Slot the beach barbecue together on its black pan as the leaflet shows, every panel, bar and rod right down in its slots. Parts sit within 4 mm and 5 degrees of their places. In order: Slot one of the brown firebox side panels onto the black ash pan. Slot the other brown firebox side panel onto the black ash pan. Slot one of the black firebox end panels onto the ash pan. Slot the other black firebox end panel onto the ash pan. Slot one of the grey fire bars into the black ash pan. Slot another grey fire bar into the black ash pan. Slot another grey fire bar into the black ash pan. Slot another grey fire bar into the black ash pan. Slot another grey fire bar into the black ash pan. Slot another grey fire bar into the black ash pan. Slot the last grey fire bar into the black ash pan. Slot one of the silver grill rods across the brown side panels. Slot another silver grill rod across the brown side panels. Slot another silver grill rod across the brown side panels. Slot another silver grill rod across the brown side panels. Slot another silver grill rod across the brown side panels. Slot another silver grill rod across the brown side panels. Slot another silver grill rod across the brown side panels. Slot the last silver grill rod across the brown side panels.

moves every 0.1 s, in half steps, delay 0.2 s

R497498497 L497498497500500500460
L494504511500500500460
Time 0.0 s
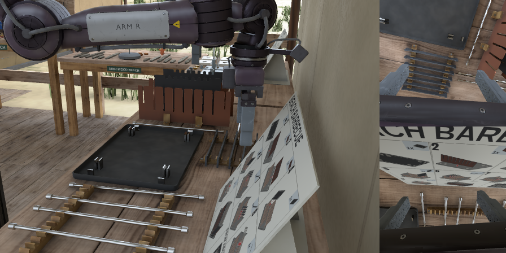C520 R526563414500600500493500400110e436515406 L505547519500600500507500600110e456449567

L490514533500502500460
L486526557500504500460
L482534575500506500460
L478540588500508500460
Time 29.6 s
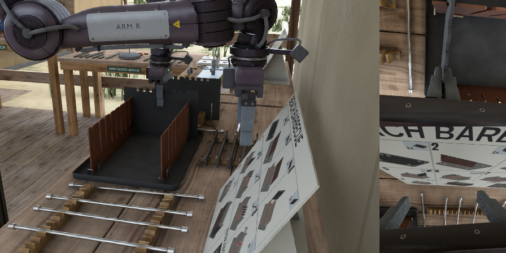C520 R526563414500600500493500400110e436515406 L477587537499600500479500402003e443464577

hold
hold
L496498499
L496494499
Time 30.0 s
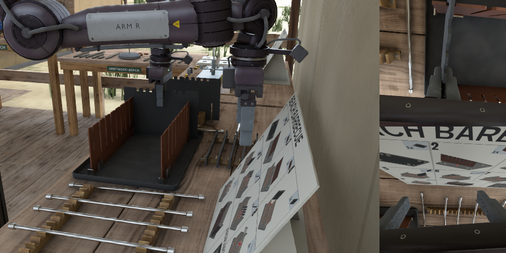C520 R526563414500600500493500400110e436515406 L477587537499600500479500402011e443464577

L496476499
L499452499501500499508
L499430499
L500422506
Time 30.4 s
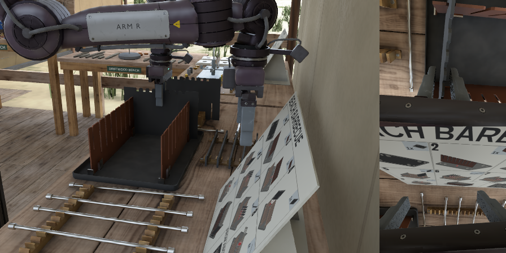C520 R526563414500600500493500400110e436515406 L477585537499600500480500402022e442463578

L514438537
L530460572
L540476590
L541486595
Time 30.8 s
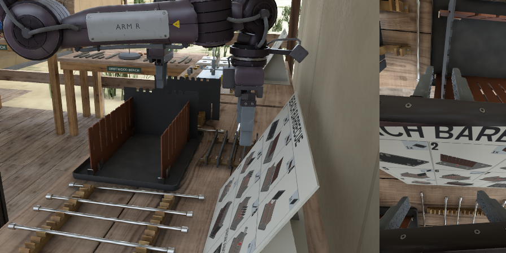C520 R526563414500600500493500400110e436515406 L478571540500600500479500402030e435458582

L543490593
L543490593e513492496
L540492590
L538496583
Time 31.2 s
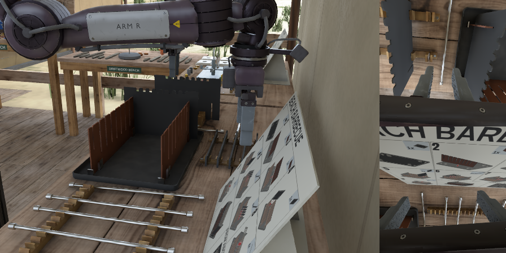C520 R526563414500600500493500400110e436515406 L488567561499600500480500402030e430456585

L529502565
L519504544
L507502521
hold
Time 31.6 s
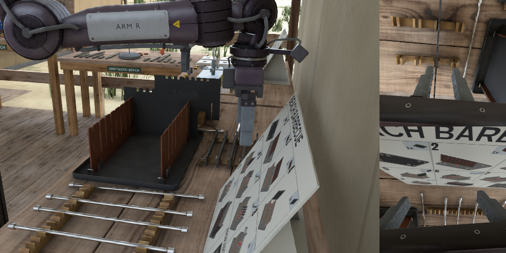C520 R526563414500600500493500400110e436515406 L496567580499600500479500402030e434456583

hold
hold
hold
hold
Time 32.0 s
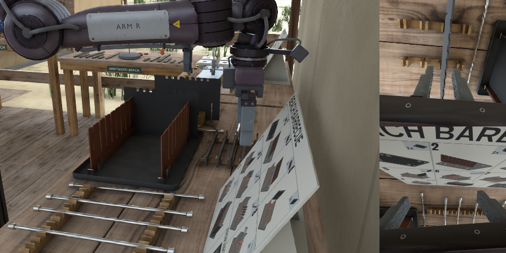C520 R526563414500600500493500400110e436515406 L498567583499600500479500402030e435456582

L497500500
hold
hold
hold
L496516496499500499500
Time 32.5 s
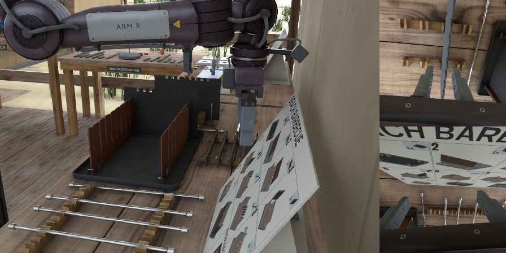C520 R526563414500600500493500400110e436515406 L498568583499600500479500402030e435456582

L496538493
L497554494
L500558497
L497554497
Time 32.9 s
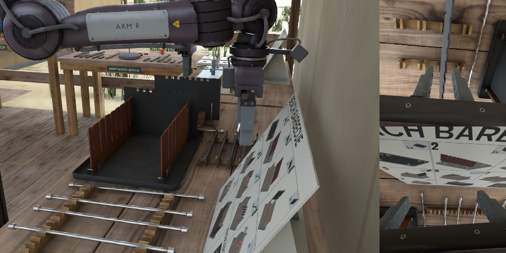C520 R526563414500600500493500400110e436515406 L497574582500600500480500402030e436458582

L496546499501500499470
L496526499
L497508497
L499500499
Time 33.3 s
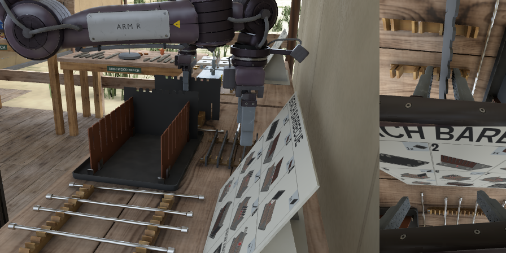C520 R526563414500600500493500400110e436515406 L497585582500600500479500402030e441464578

hold
hold
hold
hold
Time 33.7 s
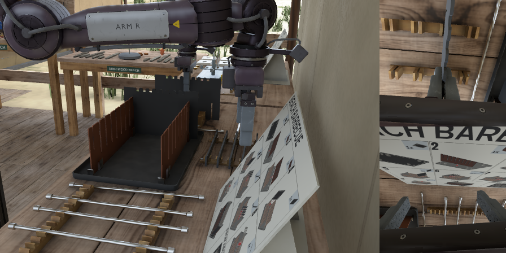C520 R526563414500600500493500400110e436515406 L497586582500600500480500402003e442464578

hold
L497474497
L497448497
L500422497499500499500
L496404490
L490394476e470462521
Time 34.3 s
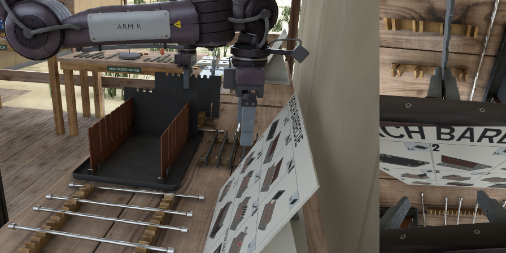C520 R527563414500600500493500400110e436515406 L497582582500600500479500402003e440462579

L486396460
L481406442
L479418425
L473434411
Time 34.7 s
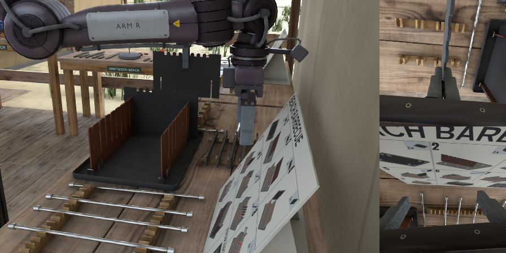C520 R526563414500600500493500400110e436515406 L496561578500600500479500402003e431454584

L470448403
L467460400
L466468395
L466476393e534488486
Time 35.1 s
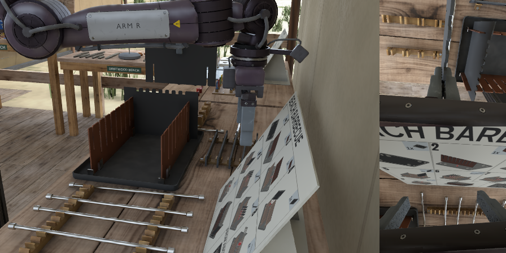C520 R526563414500600500493500400110e436515406 L490548560500600500480500402003e426452586

L466484393e545488480
L467488394e554490474
L464490394e561492467
L466492393e569490459
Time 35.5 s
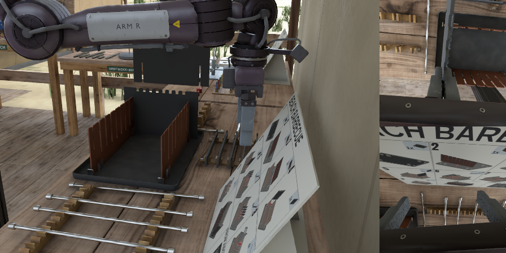C520 R526563414500600500493500400110e436515406 L484544537501600500480500402003e432451584

L464494394
L464494394
L464496394
L466496393e577500419
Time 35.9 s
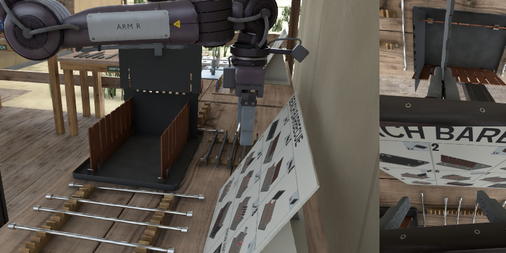C520 R526563414500600500493500400110e436515406 L477543514500600500480500402003e446449576

L466498393e576486404
L466500395e568486398
L464502397e558496394
L464508400
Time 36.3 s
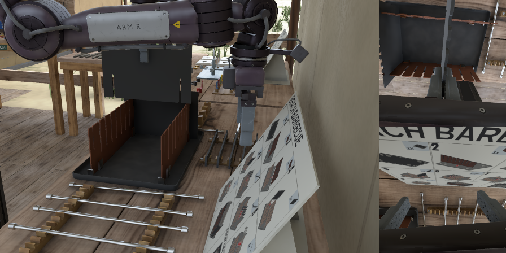C520 R526563414500600500493500400110e436515406 L469544490500600500480500402003e463448558

L470514408
L476520434
L484520459
L493510484
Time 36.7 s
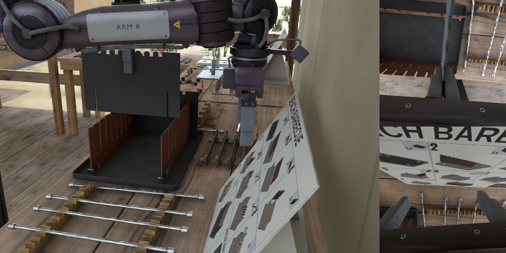C520 R526563414500600500493500400110e436515406 L463547469500600500480500402003e474450535

hold
hold
L497494503
hold
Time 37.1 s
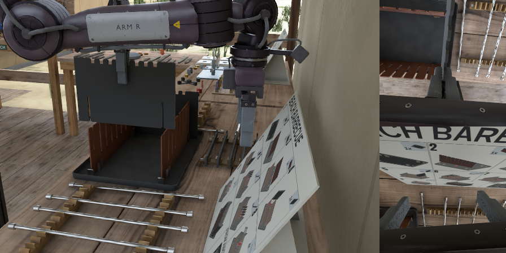C520 R526563414500600500493500400110e436515406 L461551463500600500479500402003e476454529

hold
hold
hold
hold
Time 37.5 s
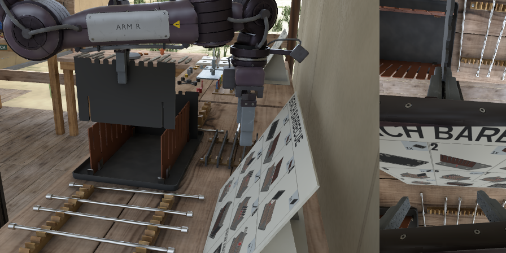C520 R526563414500600500493500400110e436515406 L461551463500600500479500402003e476454529

L499506504
L500520506
L499528504
L497530500
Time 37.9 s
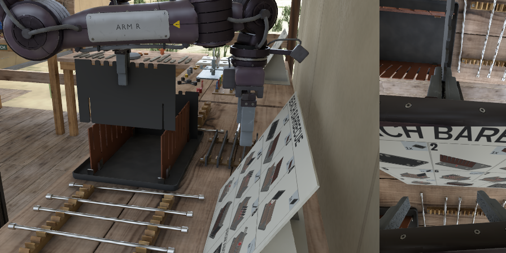C520 R526563414500600500493500400110e436515406 L461553464500600500479500402003e476454529

L497542500
L497554500
L497550500
L497540500e499520487
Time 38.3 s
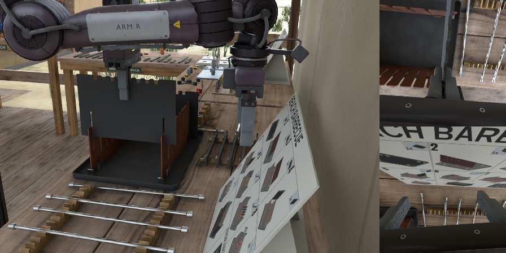C520 R526563414500600500493500400110e436515406 L461563464500600500479500402003e475460528

L497534500
L497534500
L497542503501500499500
L499548501
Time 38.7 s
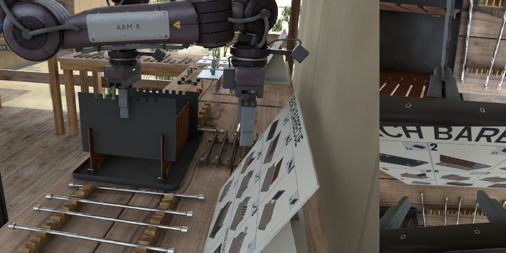C520 R526563414500600500493500400110e436515406 L461574464500600500479500402003e475466526

L499546501
L499538501
L496520501
hold
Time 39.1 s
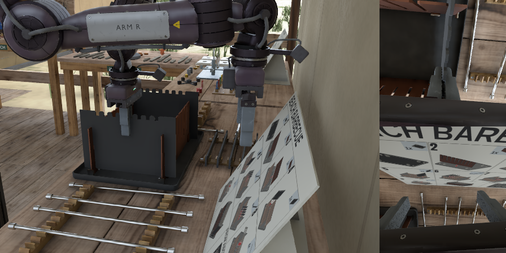C520 R526563414500600500493500400110e436515406 L461585464501600500479500402003e474473524

hold
L497494500
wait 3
L499498501500500500519
hold
hold
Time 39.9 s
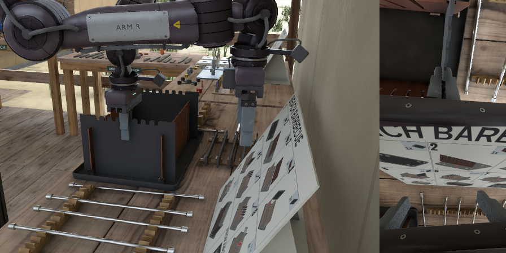C520 R526563414500600500493500400110e436515406 L461587464501600500479500402003e473475523

hold
hold
hold
hold
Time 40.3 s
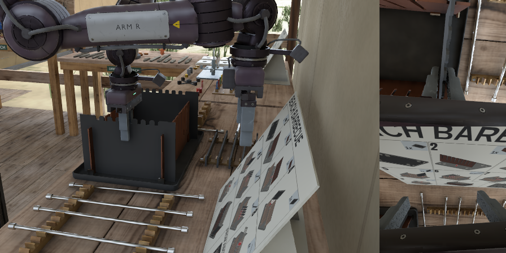C520 R526563414500600500493500400110e436515406 L461587464501600500479500402020e473475523

hold
L497492500
L497472500
L497448500
L499430501
L509430508500492500497
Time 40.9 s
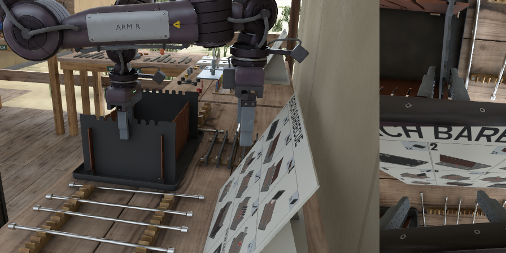C520 R526563414500600500493500400110e436515406 L461584464501600500479500402022e474473524

L535452530500470500500
L558478549500452500500
L570496558500444500500
L572506561500442500500
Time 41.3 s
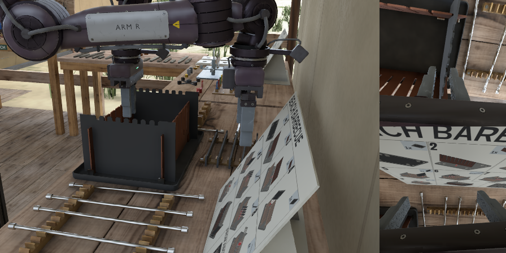C520 R526563414500600500493500400110e436515406 L465571466501600500490500401022e474466530

L572510558500442500500e486500540
L571510556500442500500e487498533
L571510556501440499500
L571512556501440499500
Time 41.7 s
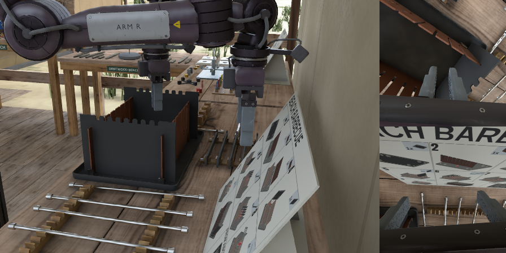C520 R526563414500600500493500400110e436515406 L481572479500600500533500406019e471465542

L570514558500442500500
L571516556500442500500
L572520558500442500500
L569526555500444500500
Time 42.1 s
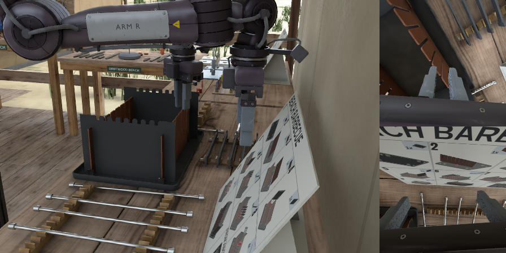C520 R526563414500600500493500400110e436515406 L497575492500600500571500430019e468466548

L564536549501448499500
L551544539501456499500
L530542524501474499500
L513532510500488497500
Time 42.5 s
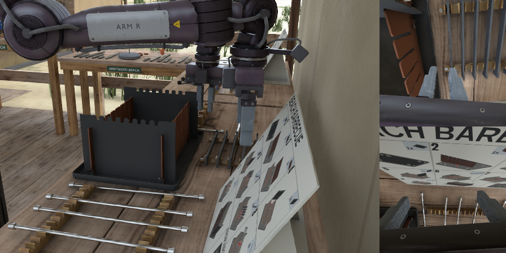C520 R526563414500600500493500400110e436515406 L513581505499600500594501467019e467471547

L501514501
hold
L497496500500500500500
hold
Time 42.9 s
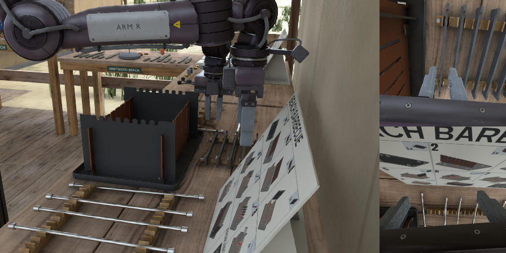C520 R526563414500600500493500400110e436515406 L518589508500600500598500480019e467476543

hold
hold
hold
L497496497
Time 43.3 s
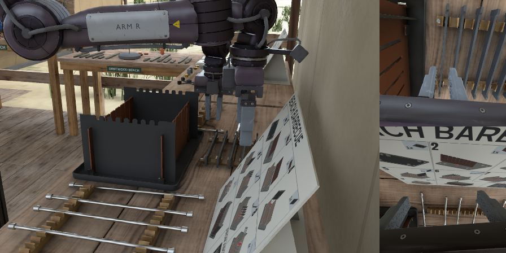C520 R526563414500600500493500400110e436515406 L518589509500600500598500480019e467476543

L497496497
hold
hold
L496518499
L497542497
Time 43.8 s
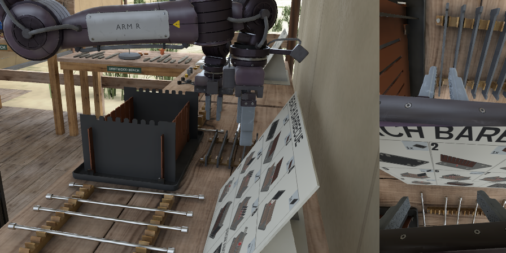C520 R526563414500600500493500400110e436515406 L518589508500600500598500480019e467476543

L496564496
L497574497
L496568499
L496552499501500499481
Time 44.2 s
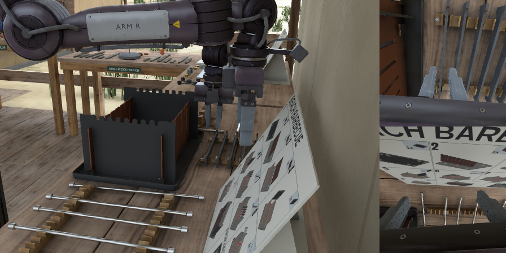C520 R526563414500600500493500400110e436515406 L518597508500600500598500480019e467482538

L496528499
L496508499
L497500500499500499500
hold
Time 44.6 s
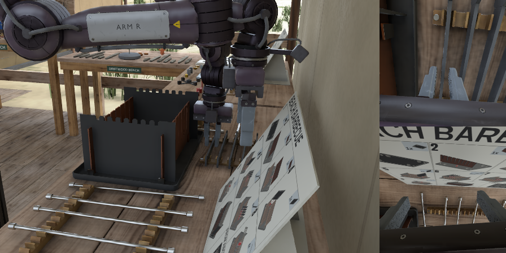C520 R526563414500600500493500400110e436515406 L518610508500600501598500480019e466490529

hold
hold
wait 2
L497478500
L497452500e513466527
